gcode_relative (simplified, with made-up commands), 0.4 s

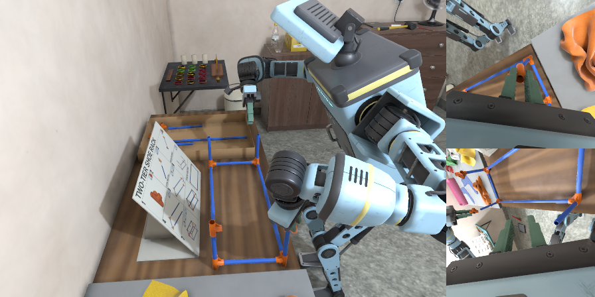R 421 -51 243, 1 71 -70, 0 -70 -71, 26. L 365 451 222, -23 -24 -94, 63 70 -33, 15. Base. Camera 533 934 770, 0 -83 -55, -100 3 -3

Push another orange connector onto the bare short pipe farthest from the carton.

T2 G91 G1 X-2.0 Y-1.6 Z-0.2 A0.0 B0.0 C0.0 S0.3
